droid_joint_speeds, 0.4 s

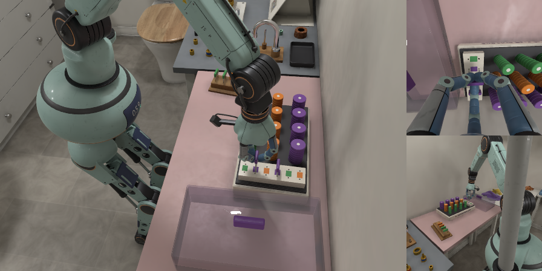R joints 28 35 90 8 48 -90, 480 -251 125, 3 3 -100, 55 84 4, 4, tips 0 -6 145, 6 3 145, -14 8 145. Torso joints 278. Base. Camera 499 -810 814, -17 65 -74, 98 18 -7

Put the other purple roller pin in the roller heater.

[0.00, 0.06, 0.02, 0.01, -0.08, -0.01, 1.00, 0.000, 0.000, 0.000, 0.000, 0.000, 0.000, 0.000, 0.000, 0.000, 0.000, 0.000, 0.000, 0.000]
